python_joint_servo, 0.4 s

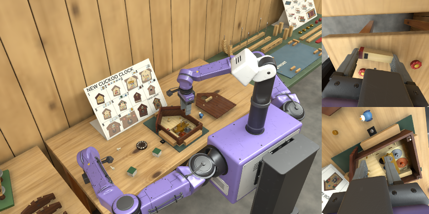R joints 113 19 64 85 88 89 -48, 532 -52 951, 0 0 -100, -98 17 0, 42. L joints 109 93 63 98 -61 -99 119, 415 536 872, 0 0 -100, 99 -11 0, 77. Torso joints 719. Base. Camera -460 726 2031, 65 -41 -64, -57 -82 -5
right.servo_j([1.979, 0.326, 1.109, 1.483, 1.542, 1.552, -0.844])
right.gripper.move(0.042)
left.servo_j([1.900, 1.630, 1.108, 1.713, -1.073, -1.733, 2.079])
left.gripper.move(0.077)
torso.move(0.719)
base.move(0.000, 0.000, 0.000)

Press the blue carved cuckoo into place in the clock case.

right.servo_j([1.985, 0.502, 1.063, 1.622, 1.490, 1.518, 0.114])
left.servo_j([1.898, 1.629, 1.106, 1.711, -1.075, -1.728, 2.076])
left.gripper.move(0.067)
